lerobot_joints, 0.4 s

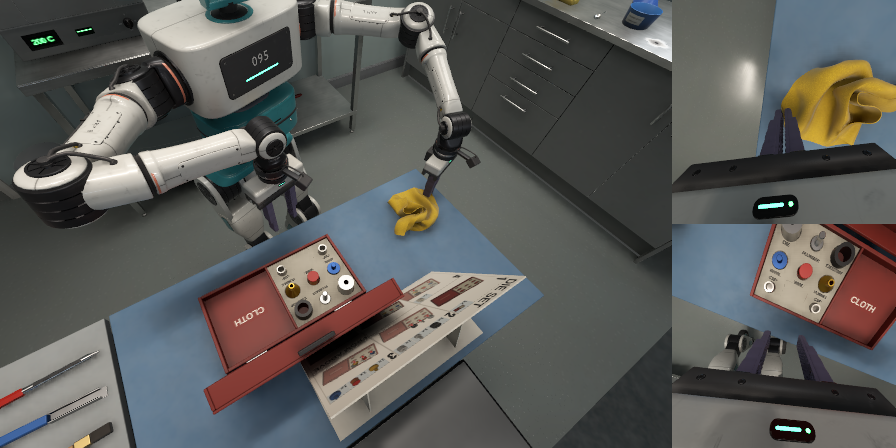R joints 106 47 -105 127 -84 81 -99, 350 -171 142, 0 0 -100, -6 -100 0, 50. L joints 92 35 -117 72 -79 65 -145, 554 265 13, 1 -1 -100, 2 -100 1, 5. Torso joints 365. Base. Camera 725 -428 783, -34 43 -83, 76 64 2
{"right_j1.pos": 105.6, "right_j2.pos": 47.3, "right_j3.pos": -105.0, "right_j4.pos": 126.9, "right_j5.pos": -83.6, "right_j6.pos": 81.1, "right_j7.pos": -99.1, "right_grip.pos": 39, "left_j1.pos": 92.2, "left_j2.pos": 35.2, "left_j3.pos": -117.3, "left_j4.pos": 72.1, "left_j5.pos": -79.5, "left_j6.pos": 65.5, "left_j7.pos": -144.8, "left_grip.pos": 4, "t1.pos": 365.3, "forward.pos": 0.0, "left.pos": 0.0, "turn_left.pos": 0.0}

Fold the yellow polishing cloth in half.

{"right_j1.pos": 105.4, "right_j2.pos": 47.7, "right_j3.pos": -104.8, "right_j4.pos": 126.5, "right_j5.pos": -83.1, "right_j6.pos": 80.9, "right_j7.pos": -99.1, "right_grip.pos": 39, "left_j1.pos": 92.5, "left_j2.pos": 34.8, "left_j3.pos": -117.4, "left_j4.pos": 72.0, "left_j5.pos": -79.5, "left_j6.pos": 66.3, "left_j7.pos": -144.4, "left_grip.pos": 0, "t1.pos": 365.2, "forward.pos": -0.1, "left.pos": 0.1, "turn_left.pos": 0.0}
